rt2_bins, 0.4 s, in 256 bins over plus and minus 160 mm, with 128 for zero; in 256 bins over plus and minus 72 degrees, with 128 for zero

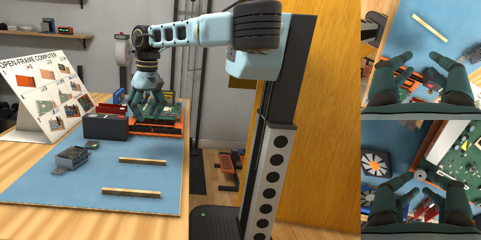R 506 -131 54, 8 5 -100, -51 86 0, 24, tips 19 -21 131, 19 19 131, -19 10 129, -19 -10 129. L 402 319 142, 0 0 -100, 84 54 0, 30, tips 19 23 131, 19 -23 131, -19 -23 131, -19 23 131. Base. Camera 289 1030 396, 1 -94 -35, -100 -4 6

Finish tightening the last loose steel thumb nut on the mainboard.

0 128 128 128 129 128 130 242 128 130 127 128 124 126 128 122 125 128 133 125 128 128 128 128 128 128 185 128 128 128 128 128 128 128 128 128 128 128 128 128 128 128
